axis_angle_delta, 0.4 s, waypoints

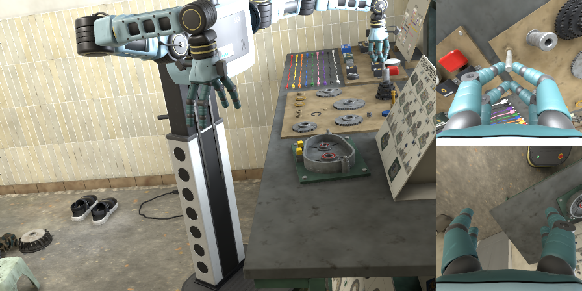R 388 -437 315, 0 0 -100, 0 100 0, 112, tips 19 -66 131, 19 66 131, -19 66 131, -19 -66 131. L 312 721 126, 0 0 -100, -3 -100 0, 7, tips 19 11 130, 19 -12 130, -19 -4 131, -19 7 131. Base. Camera 1123 -1260 677, -62 69 -37, 77 61 -16

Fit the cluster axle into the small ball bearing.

right position: 0.0 -0.1 0.0; rotation: 1.00 -0.08 -0.01 0.1
left position: -0.2 -2.3 7.2; gripper: 0.0; thumb: 0.0 -0.9 -0.4; index: 0.0 1.4 -0.6; middle: 0.0 1.6 -0.8; ring: 0.0 -1.4 -0.7
base: 0.0 0.1 0.0
